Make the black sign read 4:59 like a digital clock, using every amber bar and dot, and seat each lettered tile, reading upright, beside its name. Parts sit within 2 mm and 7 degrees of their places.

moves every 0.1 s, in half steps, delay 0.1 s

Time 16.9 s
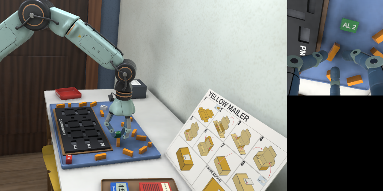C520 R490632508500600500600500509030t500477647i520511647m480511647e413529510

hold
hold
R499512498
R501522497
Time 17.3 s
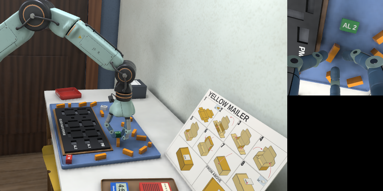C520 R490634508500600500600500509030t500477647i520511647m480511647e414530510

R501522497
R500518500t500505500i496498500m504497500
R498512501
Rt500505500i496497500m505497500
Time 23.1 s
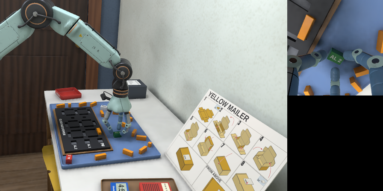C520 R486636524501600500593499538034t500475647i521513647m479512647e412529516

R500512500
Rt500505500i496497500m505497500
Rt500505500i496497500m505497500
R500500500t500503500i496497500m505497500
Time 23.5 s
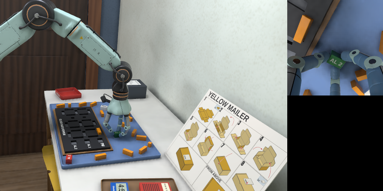C520 R486638524501600500593499537023t500481647i518510647m484509648e413530516

Rt500502499i497499499m503498498
Rt500504498i494497497m506496496
R500498500m506497496
R500480500t500504498
R497462499500502500500
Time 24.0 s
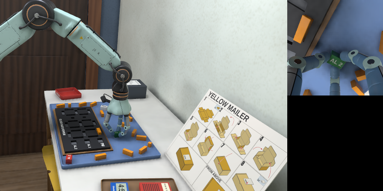C520 R486638524501600500593499537021t500481647i517509647m485508647e413530516

R482458489500520500500
R465464478500542500500
R447476467500564500500
R436488460498578501500
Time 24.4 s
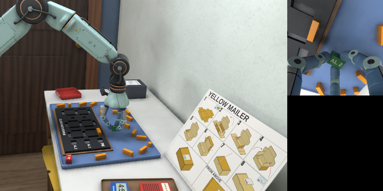C520 R482630521501600500598499522021t500481646i517509647m485509646e407524515

R431496457499582503500
R432498459501582502500
R432498459501582502500
R429500458501584502500
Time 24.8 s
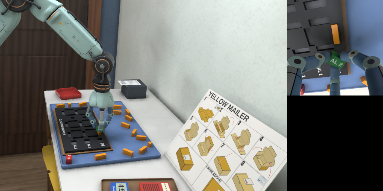C520 R468629512501600500592499462021t500481646i517509647m485509646e397515511

R429504458500584500500
R434506459498580501500
R450510468499562503500
R468516481501540502500
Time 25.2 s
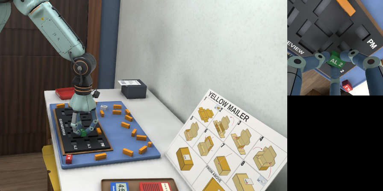C520 R452629503501600501552500414021t500481646i517509647m485509646e387509509

R484524490500520500500
R495524497
R498516501i494498497m505498498
hold
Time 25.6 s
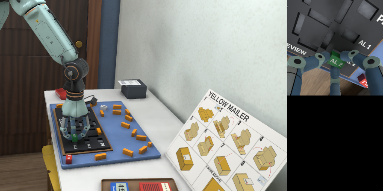C520 R448634500501600501534500406021t500481646i517509647m485509646e387509508

hold
hold
R501498497499498498500
R501500496501498496500
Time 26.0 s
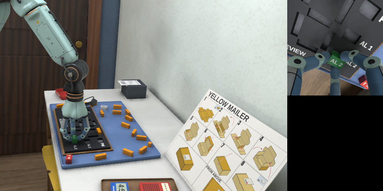C520 R448635500501600501535500406021t500482646i517509646m484509647e388510508

hold
R499502498
R500506500
R500508500
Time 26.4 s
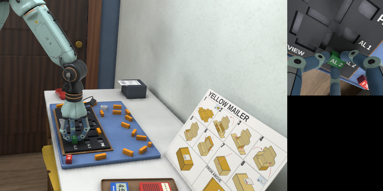C520 R448635500503600501535500406021t500482646i517509646m484509647e387509507

R500510500
R500510500
hold
hold
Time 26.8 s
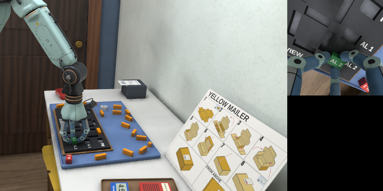C520 R448637500503600501535500406021t500482646i517509646m484509646e389510507

hold
Rt500502499i497499499m503499499
R500498500t500499500i499500500m500499500
Rt500498500i502501500m498501500
Rt500496500i504502500m496502500
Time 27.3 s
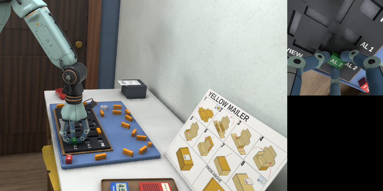C520 R448637500503600501535500406023t500481646i517510647m483509647e388510507

Rt500496500i504502500m496503500
Rm496503500
R500496500t500501500i499500500m501500500
R500484500t500504499i495497498m506497498
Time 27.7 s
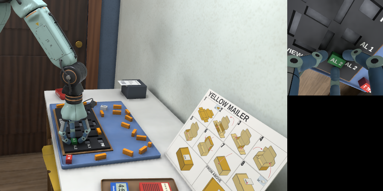C520 R448637500503600501535500406032t500477646i521512647m479512647e388510507

R504472501500498500500t500504500i496498500m504498500
R528472503500492500500t500502500i497498499m503498499
R557482507500484500500i499500501m500500501
R583490510500476500500t500502499i497498499m504498499
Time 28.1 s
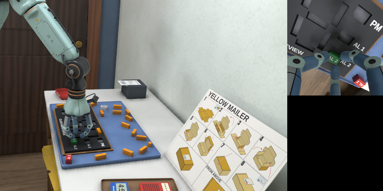C520 R454631500503600501541500409022t500480646i517510646m484509646e389510508

R601492513498472501500t500499500i501501500m499500500
R608494515498470501500t500500501i501500501
R608498515500468500500m498501501
R608500515500468500500
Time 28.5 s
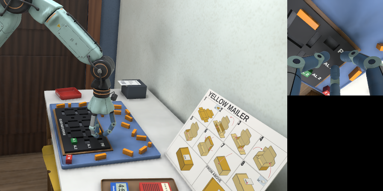C520 R477629504501600501561500421023t500480647i517510647m483509646e403520508

R608502515500470500500
R608504515500470500500
R610506514499468498500
R609508512499468498500
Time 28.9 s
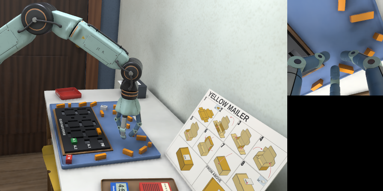C520 R498630506500600501576500435023t500481647i517510647m483510647e416532508

R606510514499472498500
R582514511501478497500
R553516508501484497500
R527510504
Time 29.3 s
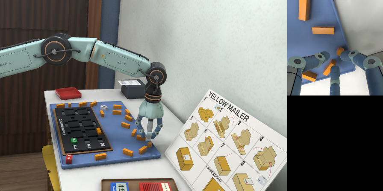C520 R518633509500600501588500452023t500481647i517510647m483510647e432561509

hold
hold
hold
R500510500499498498500
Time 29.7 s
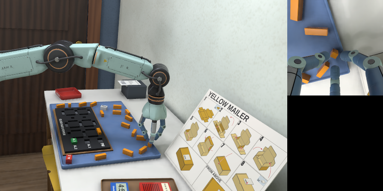C520 R519633509501600501588500453023t500481647i517510647m483510647e433563509

R499520498
R499520498
R500518500t500506500i495497500m505497500
R500510500
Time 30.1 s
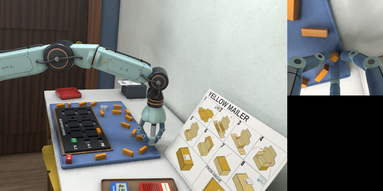C520 R519637509501600500589499454021t500482647i516509647m484509647e433563509

R500504500t500506500i494497500m505497500
R500502500t500506499i494497499m505497499
Rt500503499i496498498m504498498
Rt500505497i493496496m507496496
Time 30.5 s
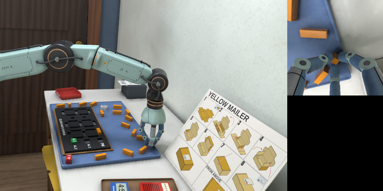C520 R519638509501600500589499454012t500487647i513507648m487507647e433563509

Rt500504497
hold
Rm506497497
R500488500
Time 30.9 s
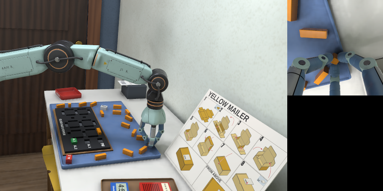C520 R519638509501600500589499454011t500487646i513506647m488507647e433563509

R500470500
R488458508500496500500
R465460522500488500500
R439470539500480500500
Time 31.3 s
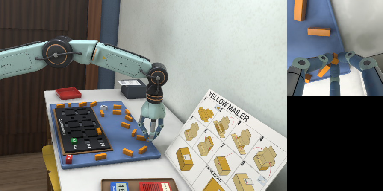C520 R516630511502600500590499457011t500487646i513506647m488507647e429554510

R420482552499474503500
R409490557499470503500
R407494558501468502500
R406494558501468502500
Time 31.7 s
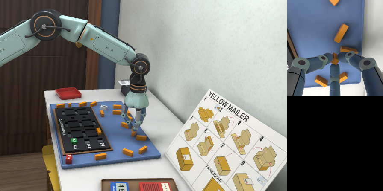C520 R500628522501600500597499475011t500487646i513506647m488507647e420538514

R406496560501470502500
R406498560501470502500
R407500558501468502500
R409502557501468502500
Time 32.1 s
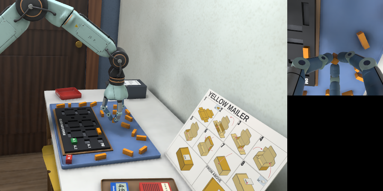C520 R479627535502600500600498499011t500487646i513506647m488507647e406523519

R409504557501470502500
R410506559501470502500
R408506560501470502500
R420508552501474502500
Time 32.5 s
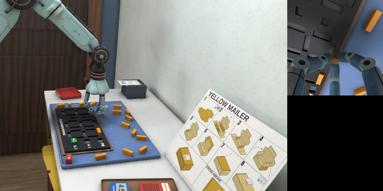C520 R458629548501600500597498523011t500487646i513506647m488507647e394515523

R444514535501482502500
R468520519501488502500
R488524508
R499520503
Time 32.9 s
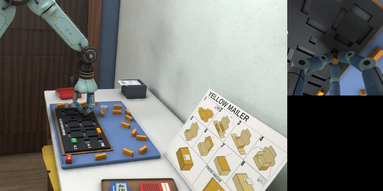C520 R447632555501600500594499535011t500487646i513506647m488507647e389512525

R500510500
hold
hold
hold
R502506499494502513500
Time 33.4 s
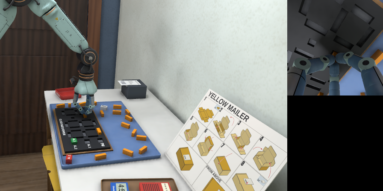C520 R447634555501600501594499535005t500491644i510504645m490504645e390513525

R503508497491502524500
R503510497493500517500
R501512497496500508500
hold
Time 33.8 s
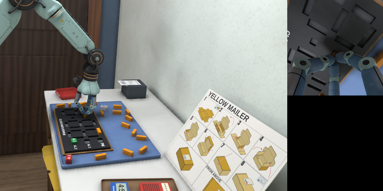C520 R448634555491599496593510535005t500491644i511503645m490503645e395516528

R499512496
hold
R500500500500500500500
Ri495501499
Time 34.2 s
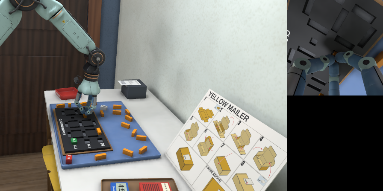C520 R448633555490599496593510535005t500491644i511503645m490503645e395516527

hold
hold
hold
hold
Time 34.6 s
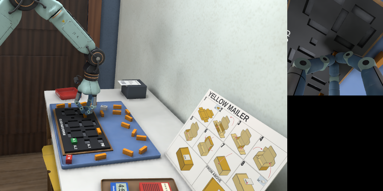C520 R448633555490599496593510535004t500491644i510503645m490504645e395516527

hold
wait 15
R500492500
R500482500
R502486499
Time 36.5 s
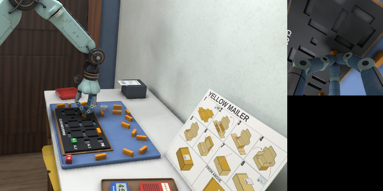C520 R448632555490599496593511535002t500491644i508504645m492504644e394516527

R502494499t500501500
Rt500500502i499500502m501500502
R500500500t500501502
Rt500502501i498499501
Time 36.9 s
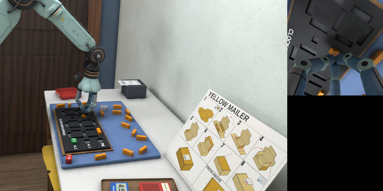C520 R448631555490599496593511535002t500491646i508504646m492504646e393515527

Rt500504500i496498500m504498500
Rt500494500i505503500m495503500
R495502497501500497500t500487500i511506500m490506500
R491504497502500493500
R489504497504500492500i507504500m493504500
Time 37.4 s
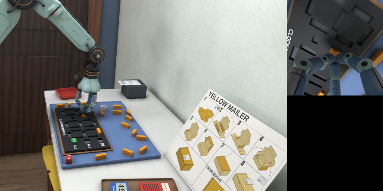C520 R447631555492600497593509535015t500483647i513508647m487508647e392514526

R489504497504500492500
R491504497504500492500
R491506497504500492500
R491506497502500493500
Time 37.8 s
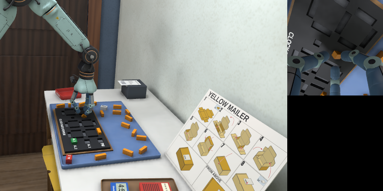C520 R445632554497600500594503535025t500479647i518510647m482510647e389512525

R493508498503500495500
R496510499
R498512501
R500512500
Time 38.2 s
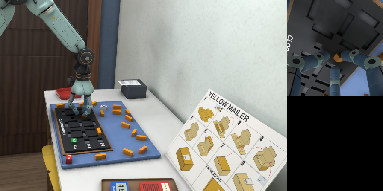C520 R444634554501600501594499535025t500479647i518510647m482510647e388512525

R500512500
R500510500
R500506500
R500504500
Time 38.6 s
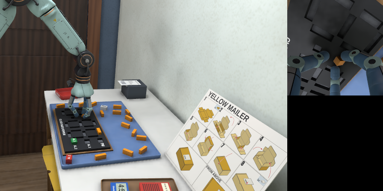C520 R444636554500600501594499535025t500479647i518510647m482510647e390513525

R500504500
hold
R500500500
hold
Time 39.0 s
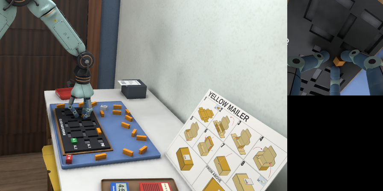C520 R444637554501600501594499535025t500479647i518510647m482510646e390513525

hold
hold
hold
hold
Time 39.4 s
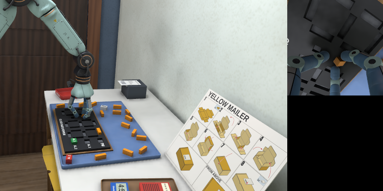C520 R444637554501600501594499535025t500479647i518510647m482510647e390513525

hold
hold
hold
hold
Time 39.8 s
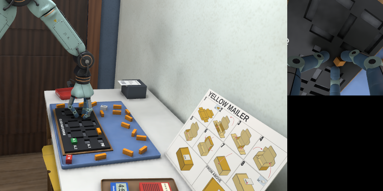C520 R444637554501600501594499535025t500479647i518510647m482510647e390513525

hold
hold
hold
hold
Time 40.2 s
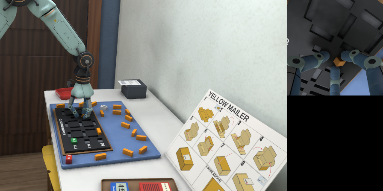C520 R444637554501600501594499535025t500479647i518510647m482510647e390513525

hold
hold
hold
hold
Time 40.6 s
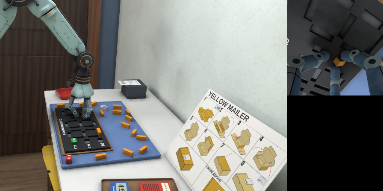C520 R444637554501600501594499535025t500479647i518510647m482510647e390513525

hold
hold
hold
hold
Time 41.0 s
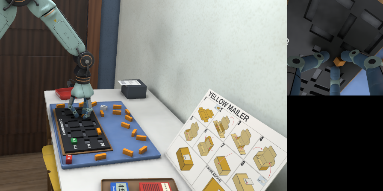C520 R444637554501600501594499535025t500479647i518510647m482510647e390513525

hold
hold
hold
hold
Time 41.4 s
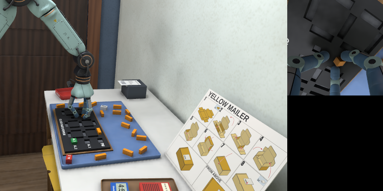C520 R444637554501600501594499535025t500479647i518510647m482510647e390513525

hold
hold
hold
hold
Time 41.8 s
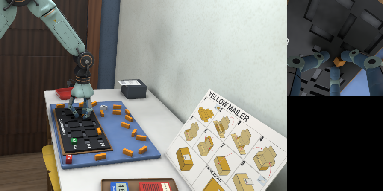C520 R444637554501600501594499535025t500479647i518510647m482510647e390513525

hold
hold
hold
hold
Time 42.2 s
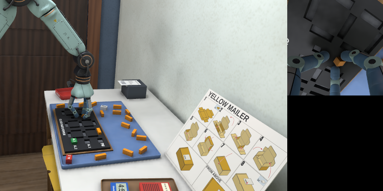C520 R444637554501600501594499535025t500479647i518510647m482510647e390513525

hold
hold
hold
hold
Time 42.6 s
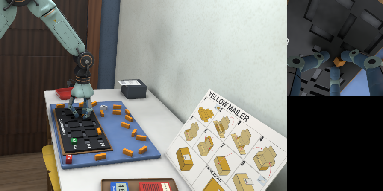C520 R444637554501600501594499535025t500479647i518510647m482510647e390513525

hold
hold
hold
hold
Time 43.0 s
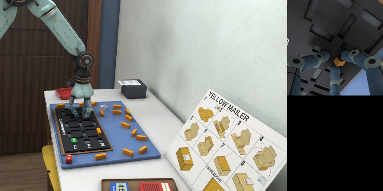C520 R444637554501600501594499535025t500479647i518510647m482510647e390513525

hold
hold
hold
hold
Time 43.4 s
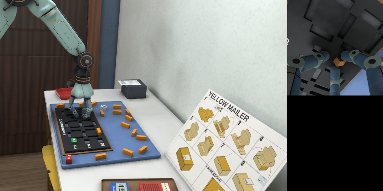C520 R444637554501600501594499535025t500479647i518510647m482510647e390513525

hold
hold
hold
hold
